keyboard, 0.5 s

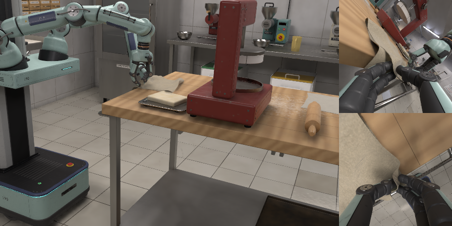R -131 481 1843, -5 100 -3, -87 -6 -49, 0, tips 0 -7 175, 15 15 175, -15 8 178. L -96 495 2006, 34 11 -94, -49 -83 -27, 0, tips 0 13 176, 15 -12 178, -15 -8 178. Camera 1384, 2 33 94, 100 -5 0

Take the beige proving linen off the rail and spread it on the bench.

R> d1 r9 i1 l2 L> d1 r8 w2 i1 j3 x1 thumb 0 -5 0 index 0 6 0 middle 0 3 0
